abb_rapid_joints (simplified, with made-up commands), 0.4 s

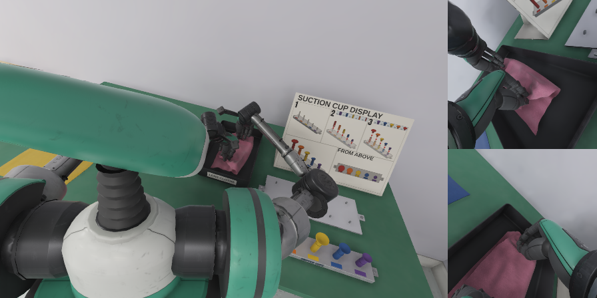R joints 77 52 -56 95 48 -77 46, 643 -274 28, 0 0 -100, 98 -18 0, 0, tips 15 44 123, 21 53 125, 4 49 125, -13 47 122, -28 49 109. L joints 99 -1 -87 79 64 -62 38, 510 -216 22, -1 2 -100, -68 73 2, 0, tips 14 -38 126, 22 -52 126, 4 -52 126, -13 -47 122, -28 -49 109. Torso joints 162. Base. Camera -104 -114 619, 74 -10 -67, -3 -99 11
T_ROB_R: MoveAbsJ [76.9,52.4,-56.4,95.0,48.3,-76.6,46.4], v10, fine, tool0;
T_ROB_R: g_MoveTo 0.0;
T_ROB_R: Set_thumb [14.9,44.0,123.2];
T_ROB_R: Set_index [20.5,52.7,125.0];
T_ROB_R: Set_middle [4.0,48.9,124.7];
T_ROB_R: Set_ring [-12.8,46.7,121.9];
T_ROB_R: Set_little [-27.9,49.2,109.2];
T_ROB_L: MoveAbsJ [99.3,-1.3,-87.5,79.0,64.4,-62.4,37.8], v10, fine, tool0;
T_ROB_L: g_MoveTo 0.0;
T_ROB_L: Set_thumb [14.1,-38.1,126.0];
T_ROB_L: Set_index [21.5,-52.3,126.1];
T_ROB_L: Set_middle [3.6,-52.1,126.1];
T_ROB_L: Set_ring [-12.9,-47.3,121.8];
T_ROB_L: Set_little [-27.9,-49.2,109.4];
Set_torso [162.0];
Set_base [0.0,0.0,0.0];

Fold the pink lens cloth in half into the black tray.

T_ROB_R: Set_thumb [16.6,56.4,118.3];
T_ROB_R: Set_index [20.0,44.9,122.0];
T_ROB_R: Set_middle [4.4,45.9,123.3];
T_ROB_R: Set_ring [-12.8,46.6,121.9];
T_ROB_R: Set_little [-27.8,50.0,109.2];
T_ROB_L: MoveAbsJ [99.4,-1.5,-87.4,78.8,64.5,-62.7,37.7], v10, fine, tool0;
T_ROB_L: Set_thumb [16.2,-56.8,120.2];
T_ROB_L: Set_index [20.4,-43.6,123.0];
T_ROB_L: Set_middle [3.9,-47.8,124.3];
T_ROB_L: Set_ring [-12.9,-48.0,121.7];
T_ROB_L: Set_little [-27.8,-49.4,109.4];
Set_base [0.0,-0.1,0.0];
